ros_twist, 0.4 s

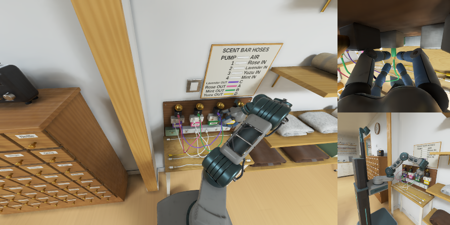R 544 -285 227, 29 46 -84, -70 -49 -52, 29, tips 0 -24 158, 23 0 157, 0 24 158, -24 0 157. Base. Camera 23 153 810, 75 -8 -66, -11 -99 0

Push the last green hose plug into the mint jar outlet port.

twist: {linear: {x: -0.040, y: -0.006, z: 0.018}, angular: {x: -0.03, y: 0.01, z: 0.00}}
gripper: {position: 0.030}
thumb: {thumb_x: 0.000, thumb_y: 0.000, thumb_z: 0.000}
index: {index_x: 0.000, index_y: 0.000, index_z: 0.000}
middle: {middle_x: 0.000, middle_y: 0.000, middle_z: 0.000}
ring: {ring_x: 0.000, ring_y: 0.000, ring_z: 0.000}
cmd_vel: {linear: {x: 0.001, y: 0.000}, angular: {z: 0.002}}
